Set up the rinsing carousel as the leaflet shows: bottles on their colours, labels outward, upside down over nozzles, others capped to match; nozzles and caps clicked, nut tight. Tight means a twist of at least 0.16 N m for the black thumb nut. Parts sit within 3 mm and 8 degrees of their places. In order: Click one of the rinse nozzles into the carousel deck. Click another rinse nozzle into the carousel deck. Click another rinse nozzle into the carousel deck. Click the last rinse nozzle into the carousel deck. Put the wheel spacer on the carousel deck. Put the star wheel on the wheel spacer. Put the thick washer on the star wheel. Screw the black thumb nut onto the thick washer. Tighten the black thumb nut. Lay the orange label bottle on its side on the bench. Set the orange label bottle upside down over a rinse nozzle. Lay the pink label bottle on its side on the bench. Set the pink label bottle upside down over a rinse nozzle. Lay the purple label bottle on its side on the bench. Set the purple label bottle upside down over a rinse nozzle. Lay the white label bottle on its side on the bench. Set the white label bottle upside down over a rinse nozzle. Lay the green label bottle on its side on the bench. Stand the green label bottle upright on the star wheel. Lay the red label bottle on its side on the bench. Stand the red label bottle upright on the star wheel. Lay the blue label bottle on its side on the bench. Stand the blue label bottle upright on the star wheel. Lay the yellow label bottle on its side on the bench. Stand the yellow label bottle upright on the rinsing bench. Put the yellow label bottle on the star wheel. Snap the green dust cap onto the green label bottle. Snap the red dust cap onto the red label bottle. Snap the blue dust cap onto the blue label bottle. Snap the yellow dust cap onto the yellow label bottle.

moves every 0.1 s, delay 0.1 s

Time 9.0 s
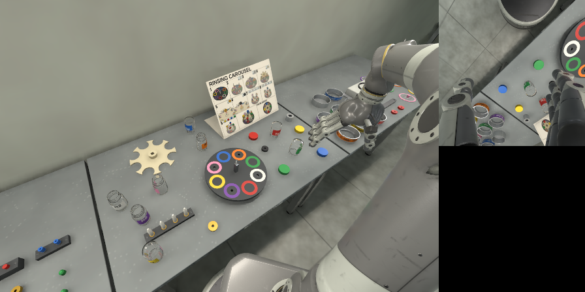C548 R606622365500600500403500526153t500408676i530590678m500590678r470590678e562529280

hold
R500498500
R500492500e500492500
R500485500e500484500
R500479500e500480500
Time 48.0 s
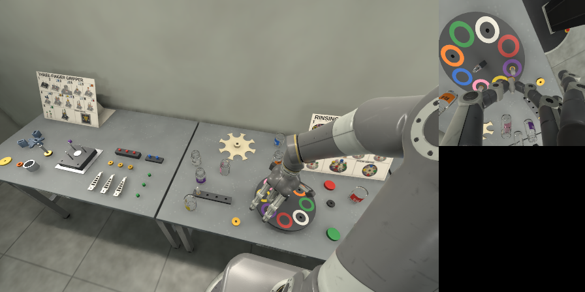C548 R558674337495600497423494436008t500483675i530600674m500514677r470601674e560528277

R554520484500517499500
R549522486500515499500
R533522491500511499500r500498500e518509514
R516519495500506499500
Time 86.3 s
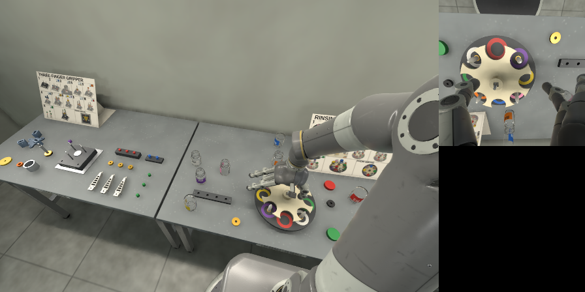C548 R559672343498600501404498527129t500422676i530624657m500573678r470624657e556528278

R448508481500503500500t500507500m500488500
R450516481500503500500t500507500m500488500
R454527483499503500500t500507499m500488500
R460536486499502500500t500508499m500488500
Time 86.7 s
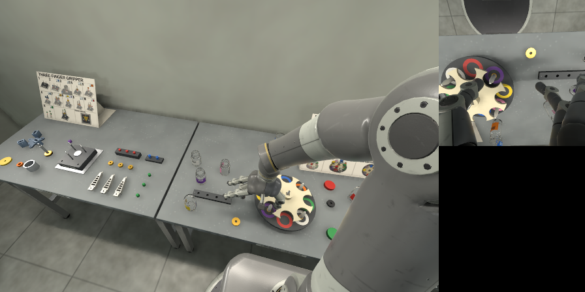C548 R536676334500600501405499532106t500430676i530624657m500559678r470624657e549527277

R466540488500502500500t500509499m500488495
R472539489t500509500m500488490
R482531493t500510500m500487483
R492522497500501501500t500510500m500490486
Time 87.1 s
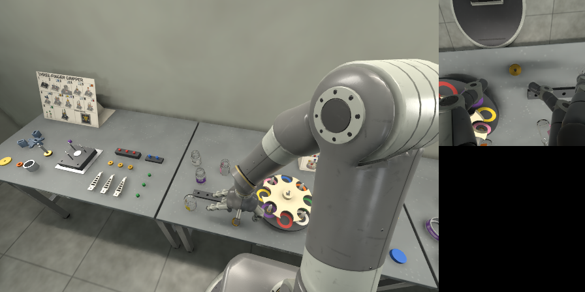C548 R520693328501600500406501535081t500439676i530624657m500543674r470624657e540533294

R498510499t500510500m500496493
Rt500512494m500498498
Rt500512489m500500499
R500500500t500512485
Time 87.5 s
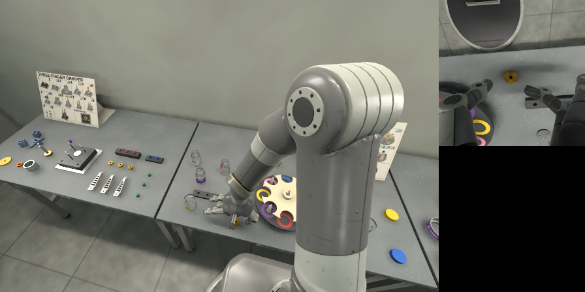C548 R518699328500600500407500536061t500450675i530624657m500534661r470624657e537537299

Rt500510491m500498499
Rt500506500i500496503m500493498r500498502
Rt500497503i500501500m500501500r500500499
Rt500499498i500501499m500502501
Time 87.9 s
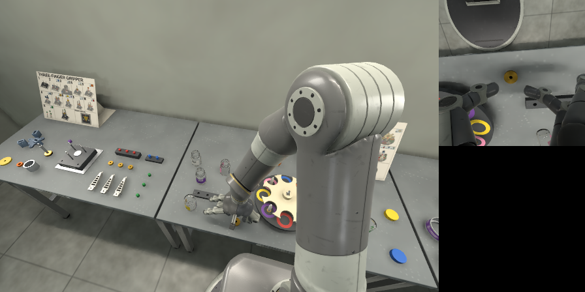C548 R518699328500600500407500536045t500464662i530624658m500532660r470624657e537537299

R500503500t500500497i500502499m500501500r500500499
R500513500t500498499i500501499m500501501r500503497
R500521500t500501497m500501500
R500523500t500501496
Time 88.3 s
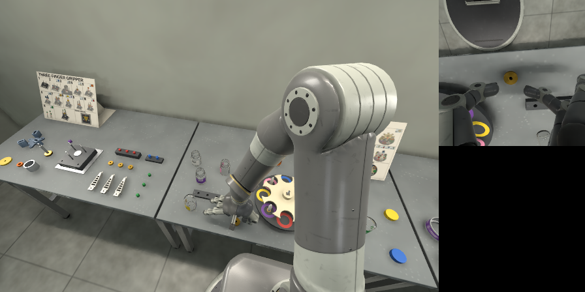C548 R518701328500600500407500536046t500463661i530625657m500532660r470619662e536538302

R500521500t500502496
R500515500
R500508501
R501503500
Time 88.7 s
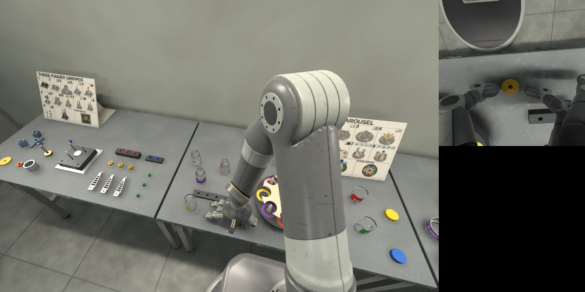C548 R518710327500600499407500536046t500464658i530624657m500534660r470620661e530545309

hold
Rr500505496
hold
Rt500503500m500495500
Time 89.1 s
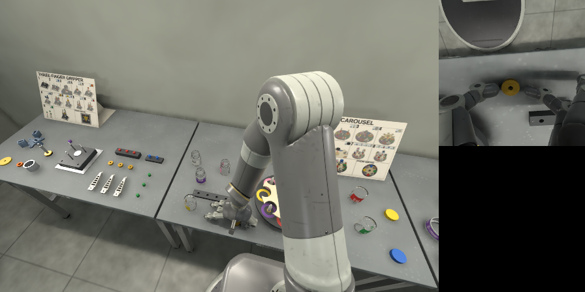C548 R518711328500600500407500536046t500464658i530625657m500534660r470621661e529545310

hold
Rt500503500m500495500
Rt500506500m500495500
Rm500495500
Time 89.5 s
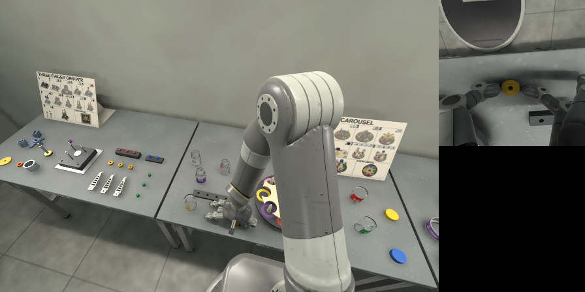C548 R518711328500600500407500536040t500467658i530625657m500529660r470625657e529545310

Rt500505500m500495500
Rt500504500m500495500
Rm500495500
Rt500499500m500499500
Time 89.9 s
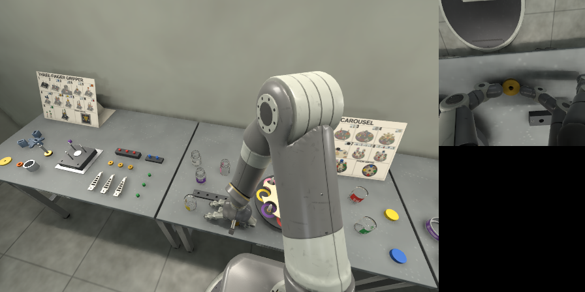C548 R518711328500600500407500536029t500472658i530625657m500524661r470625657e529545310

Rt500500499i500498502m500497498r500498502
R500501500t500501498i500494505m500495497r500494505
Ri500493506m500496498r500493506
R500499500t500504499i500492506m500495499r500492506
R500496500i500492506r500492506
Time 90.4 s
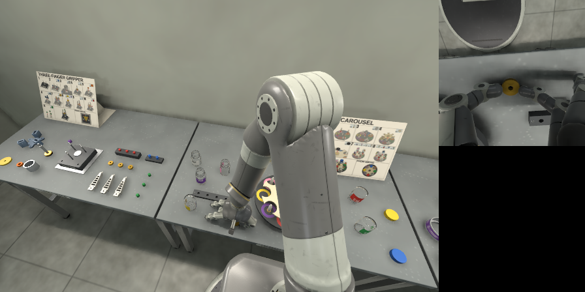C548 R518711328500600500407500536029t500471657i530619661m500522659r470619662e529545310

R501489500i500492506r500492506
R503479501i500492505r500492505
R507469503i500492505r500492505
R515460505i500492505r500493504
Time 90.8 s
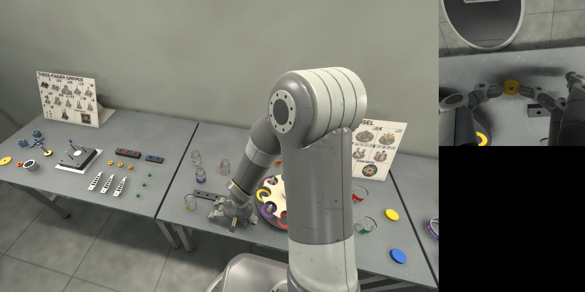C548 R519704328500600500407500536028t500472658i530610668m500523660r470610669e533541306

R523455508500501500500i500493504r500493504
R528454510i500494504r500494503
R531457511
R536463514499501500500
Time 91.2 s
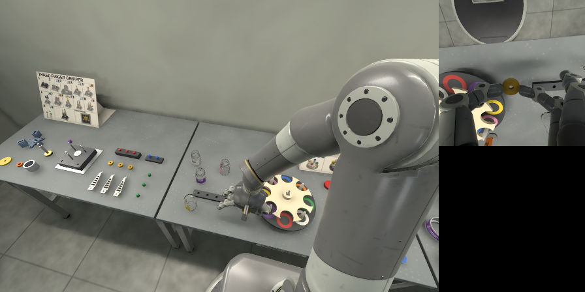C548 R529684332500600501407500536028t500472658i530602673m500523660r470602673e547530288

R541471516
R547483518499501500500
R551493519
R552499520500502499500
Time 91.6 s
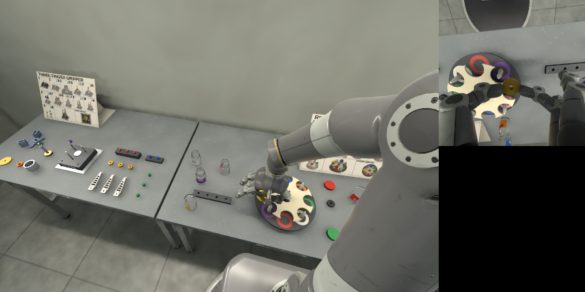C548 R548674339499600500407499537028t500472658i530600674m500523660r470601673e553527277

R550500519500502499500
R546502518
R539505515
R524510509
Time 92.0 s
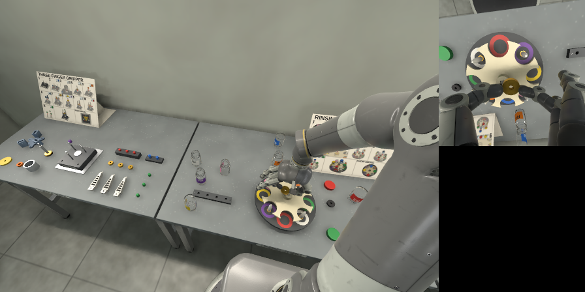C548 R569674347499600500408499539028t500472658i530600674m500523660r470601673e561530282

R510512503
R502509501
hold
R500500500
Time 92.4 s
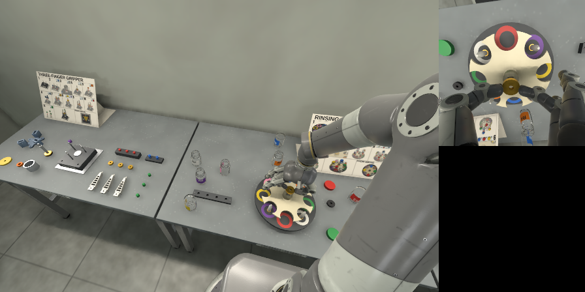C548 R574679348500600500408500539028t500472658i530600674m500523660r470601673e566532287

hold
R500500500
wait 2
R500500500
R500501500501501500500
R501502501502501500500
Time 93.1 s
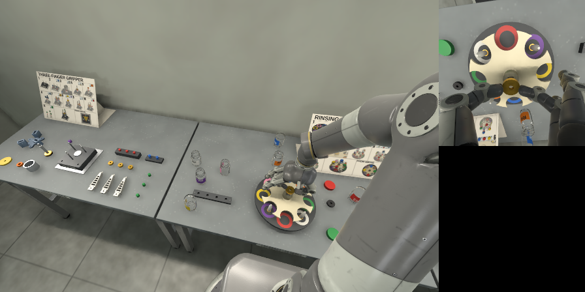C548 R574679348500600500408500539028t500472658i530600674m500523660r470601673e565532287

R501504500
R500505500
R500505500
R500505500
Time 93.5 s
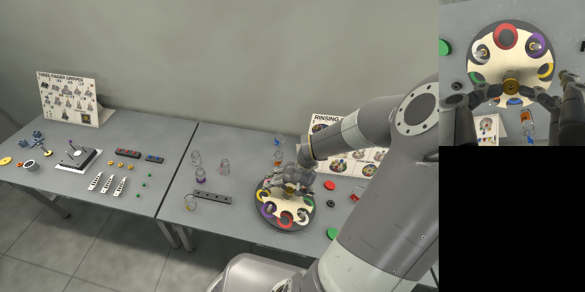C548 R574681349500600502408499540028t500472658i530600674m500523660r470601673e566533288

R500505499
R500505500
R500506500
R500506500
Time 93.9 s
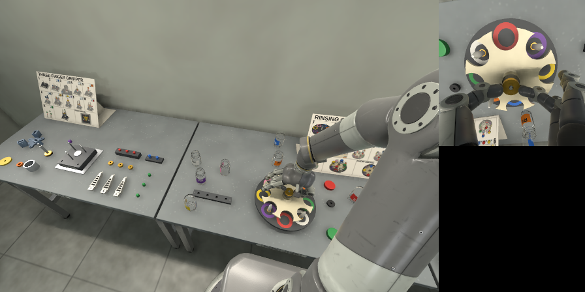C548 R574683349500600502408499540028t500472658i530600674m500523660r470601673e567534290

R499505500
R499505500
R500505500
R500505500
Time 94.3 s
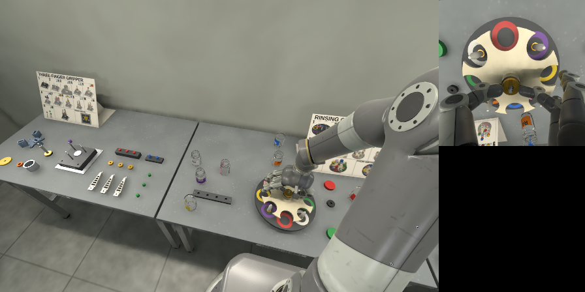C548 R574686349500600502408499540028t500472658i530600674m500523660r470601673e567535292

R500503500
R500500500
hold
hold
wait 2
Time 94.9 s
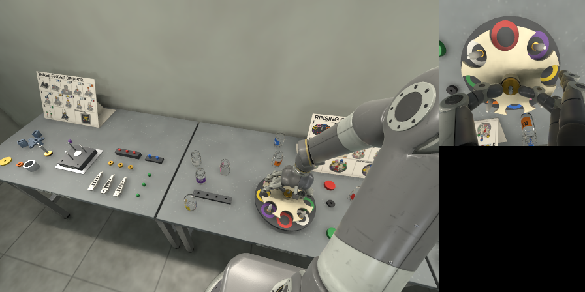C548 R574686349500600502408499540028t500471658i530600674m500522660r470601673e568535292

hold
Rt500503499
Rt500501499m500498499
Rt500499500m500501500
Rt500498500m500502500
Rt500496500m500504500
Rt500495500i500502499m500506500r500502499
Rt500494500i500513492m500509500r500512493
Rt500496500i500516490r500515490
Ri500516489r500516490
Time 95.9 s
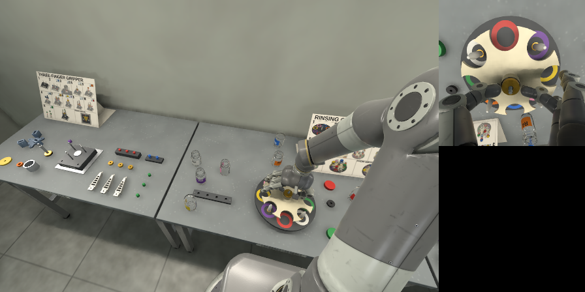C548 R574686349500600502408499540038t500467658i530603672m500528660r470603672e568535292

Ri500513490r500512491
R500499500i500509493r500509493
R501487500500501500500i500506495r500505496
R503473499500504501500
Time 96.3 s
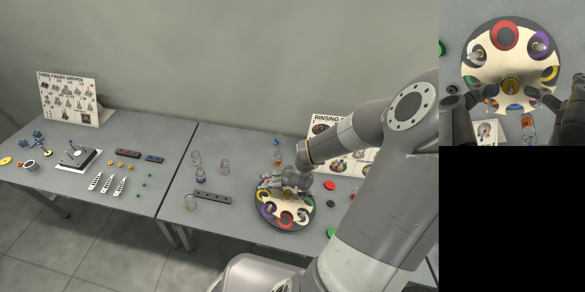C548 R574686349500600502408499540045t500464658i530622660m500533660r470619662e568535292

R516470499500509501500i500501499
R533477499500513501500i500502498
R548487500499516501500r500501499
R557496500499518501500
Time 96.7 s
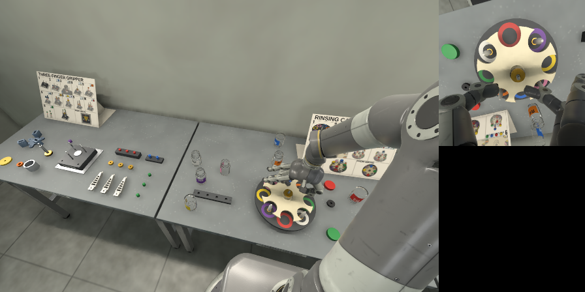C548 R581675348499600502414498551046t500464658i530623659m500533660r470624658e567531284

R559503499500519501500
R559507499500518500500
R555517499500516500500i500503497
R549530499501515500500
